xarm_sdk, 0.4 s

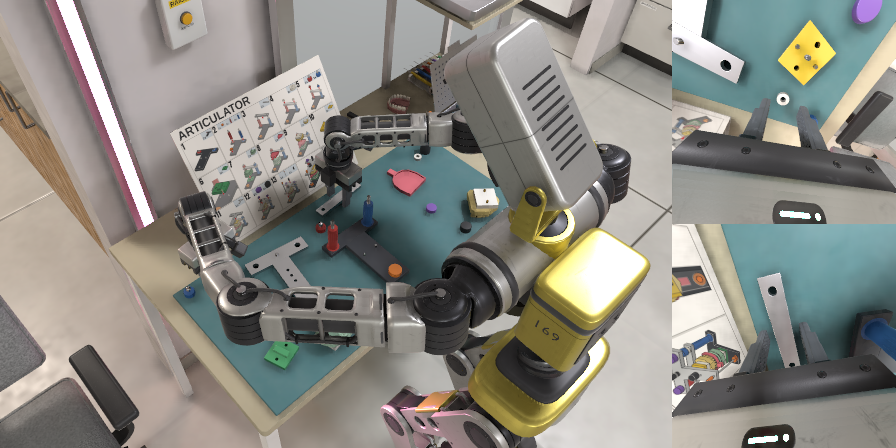R 548 -25 22, 0 0 -100, -100 -7 0, 42. L 540 345 56, -1 0 -100, -13 99 0, 38. Base. Camera -203 657 1138, 48 -43 -77, -67 -74 -1
right.set_servo_cartesian([548.3, -25.1, 22.3, 179.9, -0.1, -86.1])
right.set_gripper_position(327)
left.set_servo_cartesian([540.0, 345.2, 56.3, -179.9, -0.3, -172.3])
left.set_gripper_position(297)
base.move(0.0, 0.0, 0.0)

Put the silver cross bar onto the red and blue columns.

right.set_gripper_position(102)
left.set_servo_cartesian([540.0, 345.1, 56.5, -179.9, -0.3, -172.3])
